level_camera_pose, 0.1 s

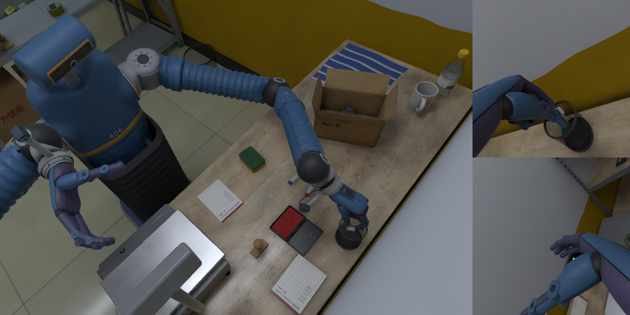R -297 491 242, 97 -4 -22, -19 35 -92, 116, tips 15 -27 139, 23 111 142, 6 111 142, -11 111 137. L 222 916 331, 13 97 -23, -89 22 40, 10, tips 17 -22 144, 15 -58 143, 6 -38 67, -9 -36 57. Camera 1032, -11 83 54, 99 13 0
R426623311597496478481535408116t500500500i500500500m500500500r500500500 L555729333513597477411522540010t500500500i500500500m500500500r500500500

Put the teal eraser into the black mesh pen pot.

R425623310597497478481535408116 L555737333513597479411521540000t498490500i502513495m500501499
